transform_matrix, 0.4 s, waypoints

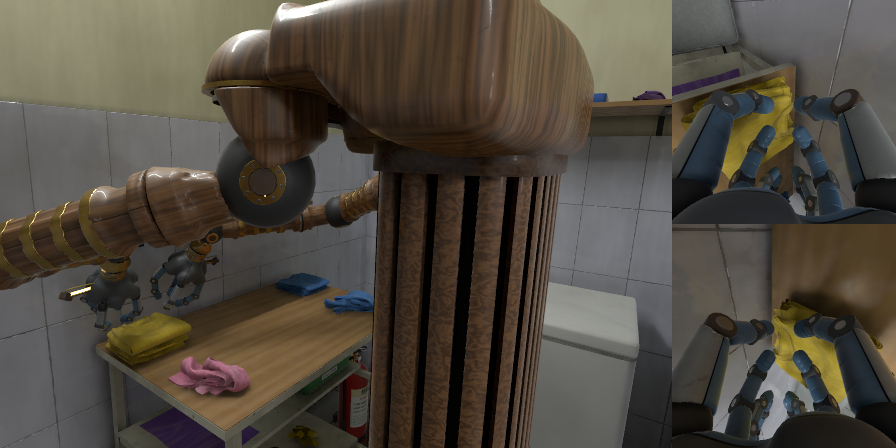R 832 -56 129, 54 18 -83, -69 65 -31, 42, tips 0 -31 179, 31 0 179, 0 31 179, -31 0 179. L 833 117 130, 54 -17 -83, 68 67 31, 41, tips 0 31 179, 31 0 179, 0 -30 179, -30 0 179. Base. Camera -287 607 592, 57 -80 -17, -81 -59 3
right matrix: -0.485 -0.691 0.536 0.832 -0.736 0.654 0.176 -0.056 -0.472 -0.309 -0.826 0.129; gripper: 0.042; thumb: 0.000 -0.031 0.179; index: 0.031 0.000 0.179; middle: 0.000 0.031 0.179; ring: -0.031 0.000 0.179
left matrix: -0.497 0.680 0.538 0.833 0.726 0.666 -0.172 0.117 -0.476 0.305 -0.825 0.130; gripper: 0.041; thumb: 0.000 0.031 0.179; index: 0.031 0.000 0.179; middle: 0.000 -0.030 0.179; ring: -0.030 0.000 0.179
base: 0.000 0.000 0.000

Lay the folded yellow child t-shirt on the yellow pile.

right matrix: -0.415 -0.737 0.534 0.871 -0.797 0.577 0.176 -0.039 -0.438 -0.352 -0.827 0.091; thumb: 0.000 -0.030 0.179
left matrix: -0.425 0.732 0.533 0.870 0.792 0.586 -0.173 0.097 -0.439 0.348 -0.828 0.089; gripper: 0.042
